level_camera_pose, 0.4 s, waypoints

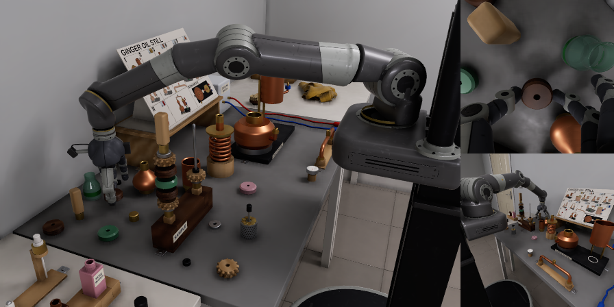R -345 645 1052, 0 100 0, -17 0 99, 47, tips 0 -37 175, 30 95 176, 0 33 178, -30 95 176. Base. Camera 1477, 0 44 90, 100 0 0
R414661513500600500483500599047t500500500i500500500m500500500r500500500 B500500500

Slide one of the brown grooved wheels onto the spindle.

R425642519499600499471500596032t500512497i500499500m500482495r500499500 B500500501
